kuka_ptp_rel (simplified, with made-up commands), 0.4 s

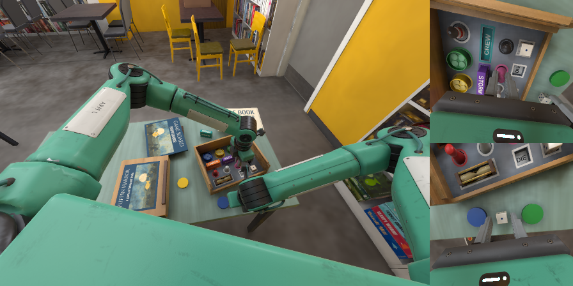R joints 79 22 -116 132 -134 77 -85, 349 -30 38, 23 11 -97, 43 -90 0, 38. L joints 89 15 -112 100 85 -68 31, 507 -7 53, 0 0 -100, -83 -56 0, 14. Torso joints 657. Base. Camera 130 16 642, 61 14 -78, 22 -98 0

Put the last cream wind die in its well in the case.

R: PTP_REL {A1 -0.95, A2 -0.18, A3 -0.74, A4 -0.93, A5 -1.16, A6 -0.49, A7 -0.04}
R: GRIP(18.3)
L: PTP_REL {A1 -0.72, A2 -0.18, A3 -0.33, A4 -0.51, A5 -0.64, A6 0.41, A7 -0.03}
L: GRIP(10.7)
